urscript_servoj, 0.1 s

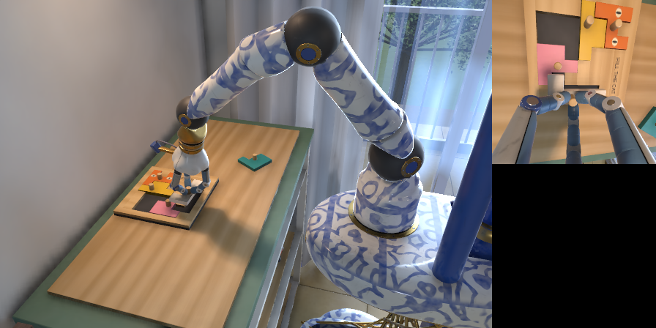R joints -34 33 -36 108 17 34 109, 548 7 82, 20 -14 -97, -48 -88 3, 10, tips 0 -15 145, 10 5 145, -11 5 144. Torso joints 523. Base. Camera 162 789 729, 23 -80 -56, -96 -27 -2
servoj([-0.5965, 0.5704, -0.6345, 1.8912, 0.3015, 0.5972, 1.9039])
rq_move(238)
set_thumb([0.000, -0.015, 0.145])
set_index([0.010, 0.005, 0.145])
set_middle([-0.011, 0.005, 0.144])
set_torso([0.523])
set_base([0.000, 0.000, 0.0000])

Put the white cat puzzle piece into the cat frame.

servoj([-0.5686, 0.5784, -0.6051, 1.9292, 0.3302, 0.5217, 1.8720])
rq_move(255)
set_thumb([0.000, -0.008, 0.142])
set_index([0.005, 0.001, 0.141])
set_middle([-0.004, 0.000, 0.140])
